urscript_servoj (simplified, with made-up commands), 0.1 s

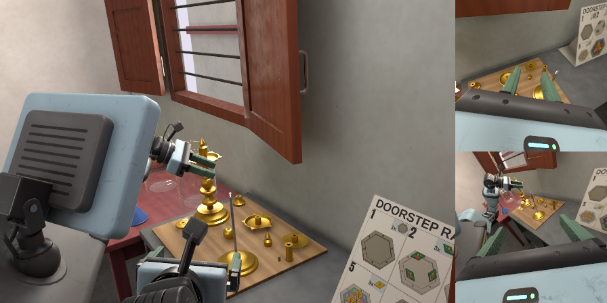R joints 102 36 -24 130 -83 68 18, 405 -57 361, 20 94 -28, 96 -24 -11, 110. L joints 40 68 43 128 -107 86 8, 463 472 291, 88 -4 -48, -15 -97 -20, 41. Torso joints 296. Base. Camera 420 -587 718, 9 94 -34, 99 -12 -9
right: servoj([1.7825, 0.6338, -0.4222, 2.2652, -1.4540, 1.1890, 0.3074])
right: rq_move(0)
left: servoj([0.6926, 1.1852, 0.7492, 2.2383, -1.8617, 1.4948, 0.1346])
left: rq_move(159)
set_torso([0.296])
set_base([0.000, 0.000, 0.0000])

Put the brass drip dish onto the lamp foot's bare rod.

left: servoj([0.6622, 1.1854, 0.6360, 2.1460, -1.9100, 1.4063, 0.1098])
